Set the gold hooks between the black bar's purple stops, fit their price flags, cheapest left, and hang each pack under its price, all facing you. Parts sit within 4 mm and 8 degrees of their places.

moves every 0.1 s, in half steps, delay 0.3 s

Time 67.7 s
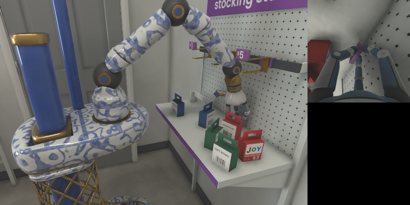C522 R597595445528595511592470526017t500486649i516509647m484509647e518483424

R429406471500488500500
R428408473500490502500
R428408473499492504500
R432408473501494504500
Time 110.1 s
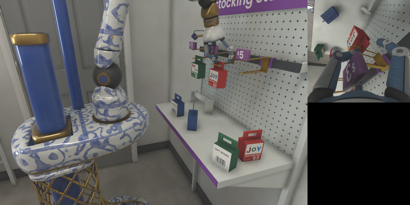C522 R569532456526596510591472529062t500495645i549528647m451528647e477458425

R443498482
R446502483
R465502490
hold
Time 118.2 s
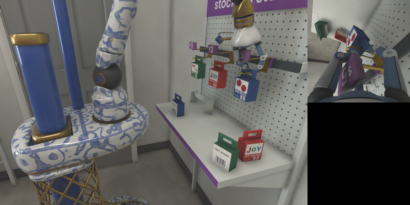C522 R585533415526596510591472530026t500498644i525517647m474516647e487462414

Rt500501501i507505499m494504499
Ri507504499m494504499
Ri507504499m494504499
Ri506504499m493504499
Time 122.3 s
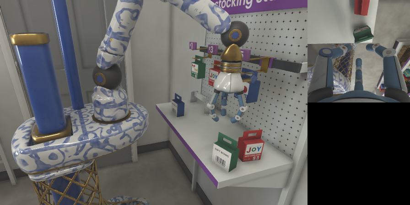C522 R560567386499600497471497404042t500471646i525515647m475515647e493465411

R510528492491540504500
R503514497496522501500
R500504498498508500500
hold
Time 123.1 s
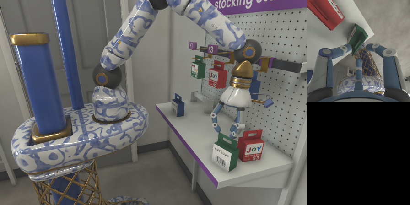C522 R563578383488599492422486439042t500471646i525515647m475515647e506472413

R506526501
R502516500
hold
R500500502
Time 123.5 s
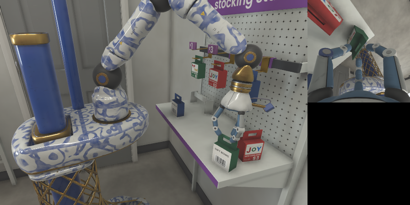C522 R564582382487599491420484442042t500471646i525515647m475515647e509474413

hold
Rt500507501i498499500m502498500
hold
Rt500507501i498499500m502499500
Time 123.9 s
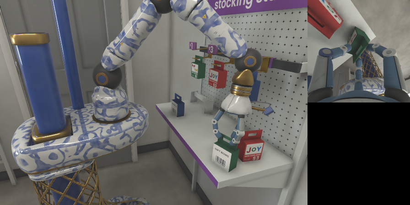C522 R564584383487599491420484442042t500471646i525515647m475515647e510475412

R500500500500502500500t500508500
Rt500509499
Rt500510498
Rt500511497
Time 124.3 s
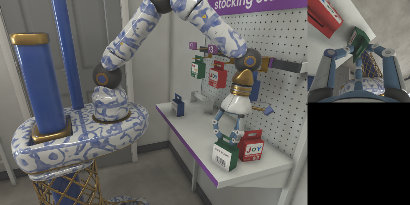C522 R564584383487599491420484443034t500478647i523514647m477513647e510475412

Rt500511497
Rt500511496
Rt500508497
Rt500506497
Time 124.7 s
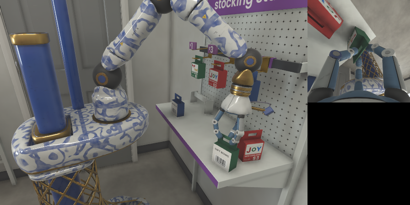C522 R564584383487599491419484443025t500491645i523514647m477513647e510475412

Rt500506497i500498499m500499500
Rt500506498i500497499m500497500
R500496500t500506498i500496499
R499484504500498498500i500495499m500495499
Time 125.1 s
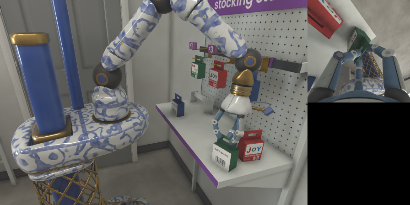C522 R564584383487599491419484443021t500499643i523515647m477514647e510475412

R495472511500492498500i499494499m501493499
R480468532505474497500t500504497i499493499m501492498
R464470557510454494500
R450472579511438490500
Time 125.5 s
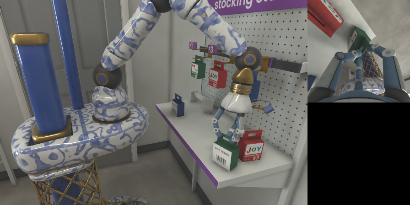C522 R564582383488599491420485442021t500500643i523514647m477514647e509474413

R447472590509428490500
R454468598508424492500
R464464600506424493500
R471460602504422493500
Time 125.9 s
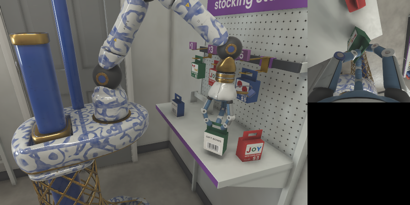C522 R556576396497600493445493417020t500498644i523513647m477512647e497466415

R477456604502422492500
R479452604500422492500
R480452602500422492500
R481452604498422491500
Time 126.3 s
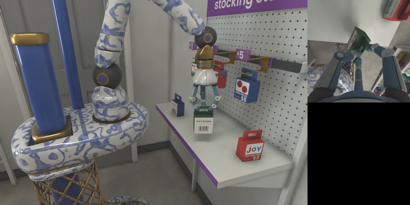C522 R548568417506600496498497400020t500498644i523513647m477512647e480459420

R483452605496424489500
R485450605495424488500
R485452603493424488500
R485452605493422488500
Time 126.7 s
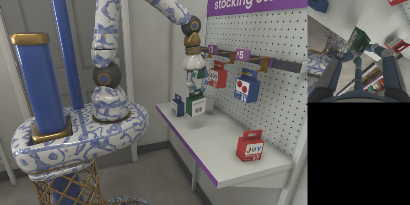C522 R544558439514599500552492415020t500498644i523513647m477512647e467456424

R485452605491424487500
R487452606489424487500
R487452606487426487500
R493452607485428486500
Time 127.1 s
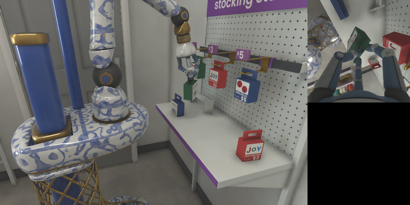C522 R541548461522597504588482457020t500498644i523513647m477512647e459455425

R498454602487434487500
R507466584490452489500
R511476556494470492500
R508488529
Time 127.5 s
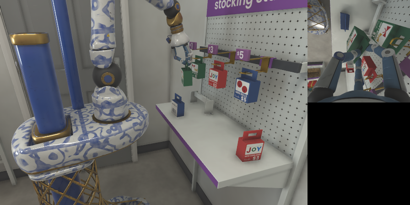C522 R538538484529595508595470510020t500498644i523513647m477512647e460455427

R504496509500496500500
hold
R500500498
R500500498
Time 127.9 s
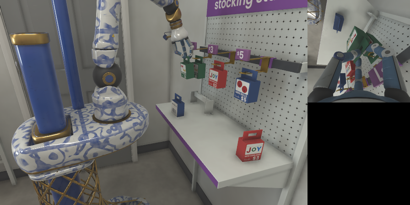C522 R540533494531594509590467529020t500498644i523513647m477512647e466456430

R508496502501500504500
R518494504500498510500
R527494507500500510500
R535496510499500504500
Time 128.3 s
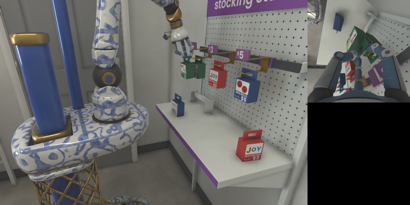C522 R540533494531595510590468530020t500498644i523513647m477512647e466456430

R536498513
R536500513
R535502510
R533504510
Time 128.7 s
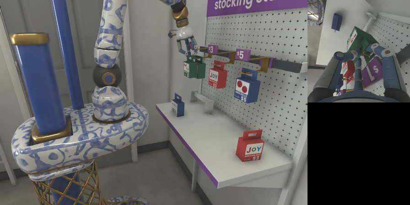C522 R546532496526596509591473530020t500498644i523513647m477512647e473457432

R527504508e530510503
R523502508
R521498505
R519496507
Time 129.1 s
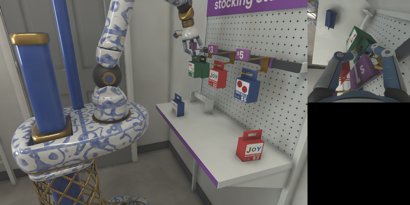C522 R553533499526596509591473530020t500498644i523513647m477512647e480459435

R513498505
hold
R498502500
R496504499
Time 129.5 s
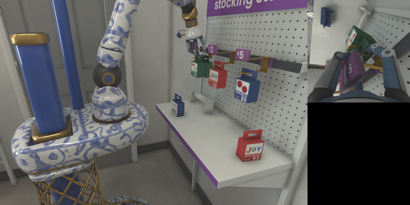C522 R557533500526596509591473530020t500498644i523513647m477512647e485461436

hold
hold
hold
Rt500495502i508504501m493504501
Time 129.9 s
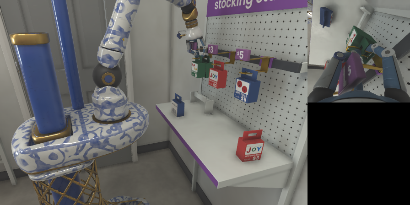C522 R557534500526596509591472530020t500498643i523513647m477512647e485461436

Rt500492503i510506502m490506502
Rt500489504i510506502m490506502
Rt500496501i510506501m490506501
Rt500503499i508505500m492505500
Rt500508498i507504500m493504500
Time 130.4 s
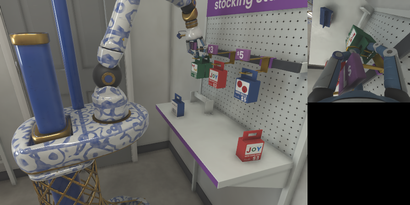C522 R557534500526596509591472530034t500493646i530517648m470516648e485461436

Rt500509497i507504499m493504499
Rt500504499i506504499m493504499
Rt500499500i506504499m494504499
Ri506504499m493504499
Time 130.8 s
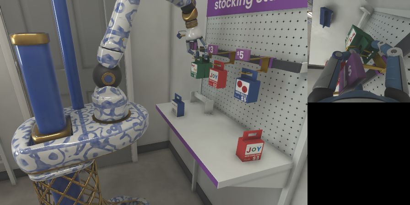C522 R557534500526596509591472530047t500496645i539522649m461522648e485461436

hold
Rm497502499
hold
R493494496m500501500
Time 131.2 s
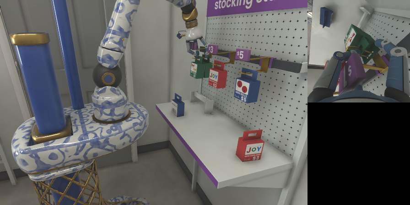C522 R557534500526596509591472530058t500496644i546527647m453526647e485461436

R485488494
R475488492
R467492490
R456494485
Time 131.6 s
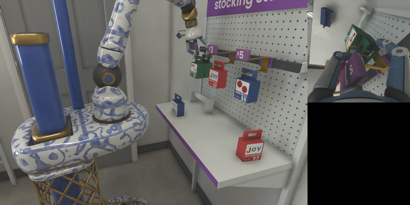C522 R556533500526596509591472530061t500496645i548528647m451528647e484461436

R449496482
R443498480
R446500483
R465500490
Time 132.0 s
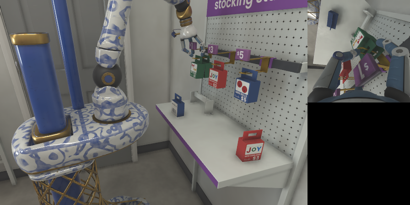C522 R548531497526596510591472530061t500496645i548528647m452528647e477459433

hold
R500502500
hold
R498500500500498500500t500487502i499499500m502499500
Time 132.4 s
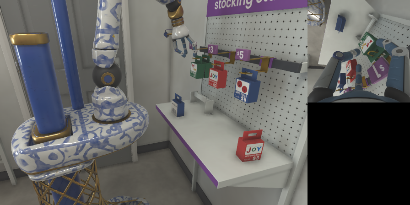C522 R539531494527596509591472530061t500496645i548528647m452528647e467456430

R493506496496486499500t500475502i494496500m507496500
R483516492492470498500i491495500m510494500
R474528488486452497500i490495500m510494500
R470536487482436498500i490494500m510494500
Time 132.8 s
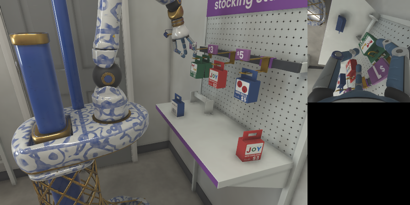C522 R539532494526596510591472532064t500489646i547527647m452528647e467456430

R476536488480426497500i490494500m511494500
R483534492480424499500i489494500m511494500
R493534494480424499500t500502499i497499499m502499499
R497534497480424499500t500507498i492495497m507496497
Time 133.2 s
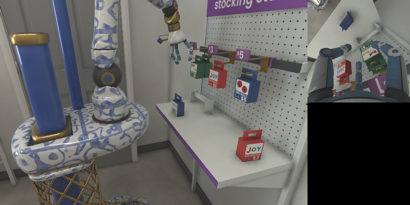C522 R534538492525596509571476566059t500471647i536521647m464521647e464456429

R499534496481424502500t500499500i496497500m504498500
R497534495481424502500t500503499i493496498m507496498
R499536496483424502500t500496501i501500501m499501501
R499538496483424502500i500500501m500500501
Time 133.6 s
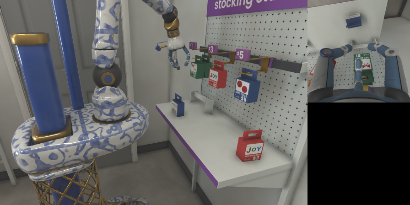C522 R532544490522597508531485594046t500473646i529517646m471517646e466456430

R499538496485424503500
R499538494487422503500
R499538494487422503500
R499538496487422503500
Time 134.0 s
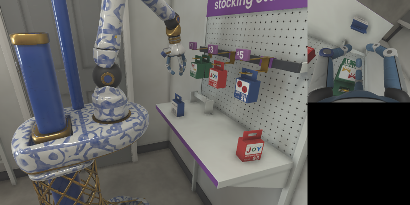C522 R532553489515599506469499595042t500472646i526515647m474515646e471457431

R499538496488422505500
R499540496490422506500e542514496
R499540494493422504500e543514494
R499540494493422504500
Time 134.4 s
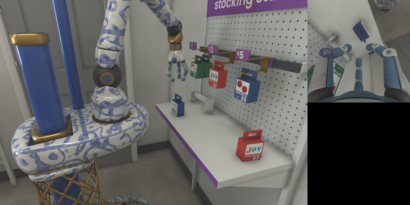C522 R531561488510599504422505563042t500471646i525514647m475515647e477459432

R499540496494424507500
R499540498494428507500
R501532496497442503500
R499524498500458502500
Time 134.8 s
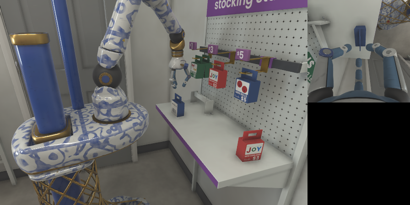C522 R531570487504600502401504510042t500471646i525514647m475515647e486461432

R499512498500478502500
R500504498
hold
hold
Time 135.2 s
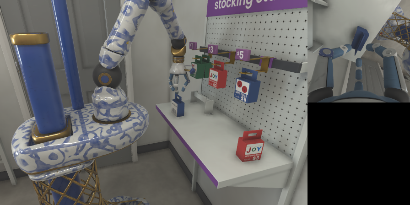C522 R531576487501600501404501472042t500471646i525514647m475515647e494465431

R502512499498490500500
R505526497498480501500
R507534498500484502500
R506532499500494500500
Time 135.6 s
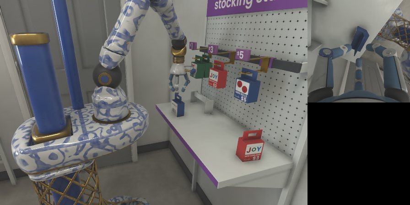C522 R531577486500600501404501471042t500471646i525514647m475515647e495465431

R502520500
hold
R500500500
hold
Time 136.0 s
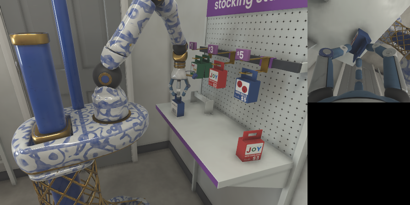C522 R532583486500600500408500462042t500471646i525514647m475515647e500468432

Rt500507501i498499500m502498500
hold
Rt500507501m502499500
Rt500509500
Rt500510499
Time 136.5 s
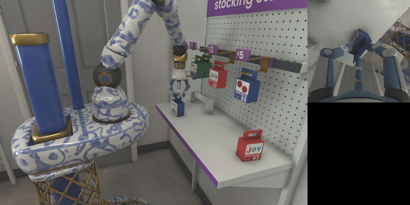C522 R532584486500600500407500462039t500474647i525514647m476514647e501469432

Rt500511498
Rt500512496
Rt500512496
Rt500510496
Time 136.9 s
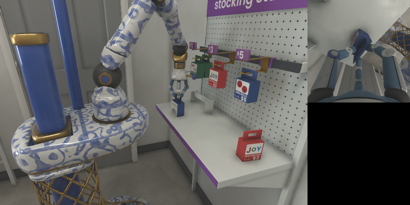C522 R532584486500600500407500462029t500486647i524513647m477513647e501469432

hold
Rt500507497i499499500m500499500
Rt500507497i499498499m500498500
Rt500507497i499497499m500497500
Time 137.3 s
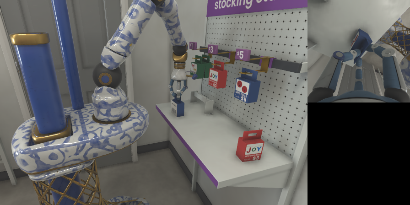C522 R532584486500600500407500462022t500498643i523514647m477514647e501469432

R500496500i499495499m500495500
R500482498500504500500i498494498m500494499
R502466492500510498500t500505496i498493498m500492498
R508460475501526496500
R514460458503546497500
